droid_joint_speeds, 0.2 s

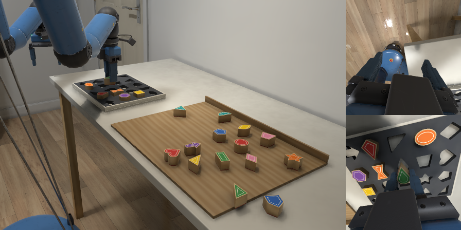R joints -39 20 85 0 -105 -133, 447 84 69, 0 0 -100, 14 99 0, 29. L joints 40 2 109 0 -111 20, 355 447 68, 0 0 -100, 87 -50 0, 94. Torso joints 710. Base. Camera -227 -974 462, 63 66 -41, 73 -68 2

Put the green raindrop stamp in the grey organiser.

[0.00, -0.02, -0.06, 0.00, 0.09, 0.00, 0.71, 0.00, 0.00, 0.00, 0.00, 0.00, 0.00, 0.00, 0.000, 0.000, 0.000, 0.00]
